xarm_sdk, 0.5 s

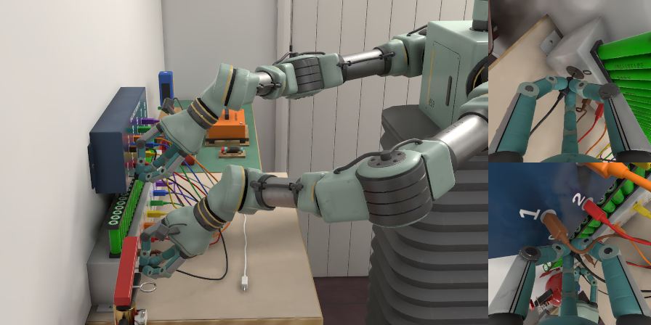R 722 139 201, 72 7 -69, -69 -7 -72, 4, tips 0 -6 143, 12 4 145, -11 4 145. L 706 255 65, 72 -13 -68, 67 -11 73, 6, tips 0 8 144, 11 -6 145, -12 -5 145. Base. Camera 549 1194 635, -2 -93 -37, -100 2 0
right.set_servo_cartesian([722.1, 139.0, 200.9, -133.6, 0.1, -84.3])
right.set_gripper_position(25)
right.move_thumb(0.0, -6.2, 142.9)
right.move_index(11.7, 3.6, 145.4)
right.move_middle(-11.3, 3.7, 145.4)
left.set_servo_cartesian([706.0, 255.3, 64.6, 132.9, 0.2, 80.3])
left.set_gripper_position(36)
left.move_thumb(0.0, 7.7, 144.2)
left.move_index(11.4, -5.5, 144.8)
left.move_middle(-11.5, -5.4, 145.1)
base.move(0.0, 0.0, 0.0)

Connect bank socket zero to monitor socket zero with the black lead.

right.set_servo_cartesian([732.1, 138.3, 200.5, -133.6, 0.0, -84.3])
right.set_gripper_position(0)
right.move_thumb(0.0, 1.8, 137.9)
right.move_index(-8.4, -4.5, 133.3)
right.move_middle(7.7, -4.3, 133.4)
left.set_servo_cartesian([715.6, 255.6, 65.5, 132.9, 0.2, 80.3])
left.set_gripper_position(0)
left.move_thumb(0.0, 1.7, 141.2)
left.move_index(-10.9, 0.1, 130.8)
left.move_middle(10.7, 1.5, 132.0)
